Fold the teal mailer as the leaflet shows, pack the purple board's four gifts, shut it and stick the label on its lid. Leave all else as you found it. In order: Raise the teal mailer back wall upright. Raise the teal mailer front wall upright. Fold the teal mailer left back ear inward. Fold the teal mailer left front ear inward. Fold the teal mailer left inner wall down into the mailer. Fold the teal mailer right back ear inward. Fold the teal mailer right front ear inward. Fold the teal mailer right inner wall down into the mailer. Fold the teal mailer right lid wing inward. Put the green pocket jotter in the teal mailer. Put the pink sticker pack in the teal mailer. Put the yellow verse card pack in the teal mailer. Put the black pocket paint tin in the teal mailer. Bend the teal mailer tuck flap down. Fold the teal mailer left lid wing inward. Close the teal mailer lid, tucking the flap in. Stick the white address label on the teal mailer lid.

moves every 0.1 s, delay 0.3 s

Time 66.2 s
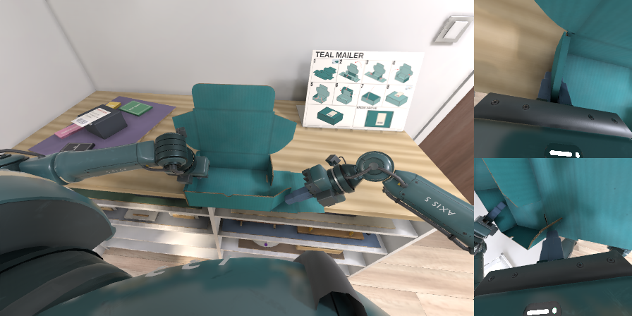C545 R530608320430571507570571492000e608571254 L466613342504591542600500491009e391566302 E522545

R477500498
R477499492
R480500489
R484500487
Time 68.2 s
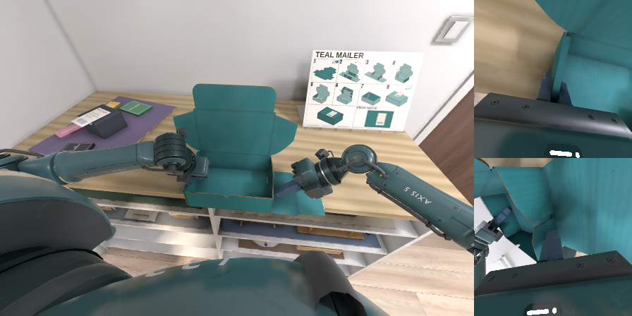C545 R526608323430571508570571493000e607571257 L466613342505591542599500490009e390566302 E522545

R544485490508508499500
R543489488508508500500
R543496485507507500500
R542502483507507499500
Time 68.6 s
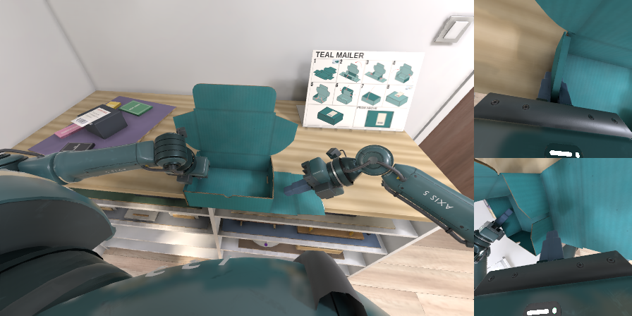C545 R534605322431571514570571493000e612569251 L466613342505591542599500490009e390566302 E522545

R540510482508507499500
R537519482508507499500e512492455
R528529484508507499500
R517537488507507499500
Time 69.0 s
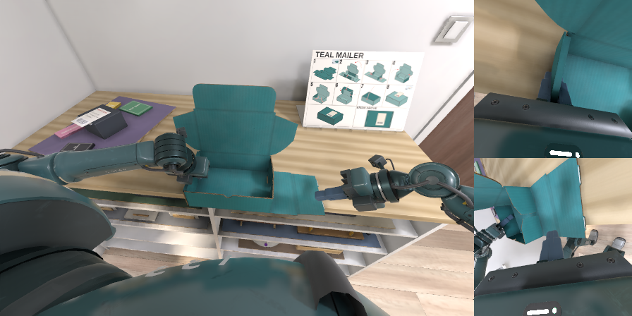C545 R555603314435568532570571493000e624565226 L466613342505591542599500490009e390566302 E522545

R504536496504504500500
R493530503
R484518506
R481506506
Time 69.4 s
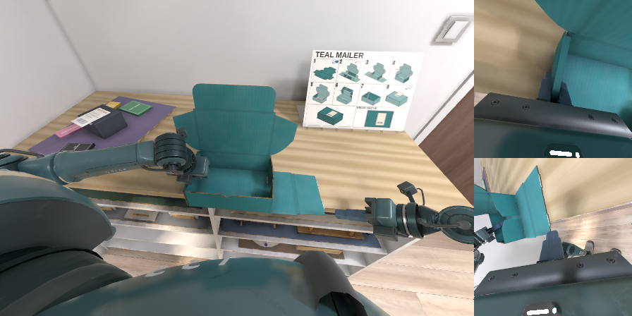C545 R565616308439565546570571493000e624566215 L466613342505591542599500490009e390566302 E522545

R486491504
R494478503
R497473505
R495474509500500500510
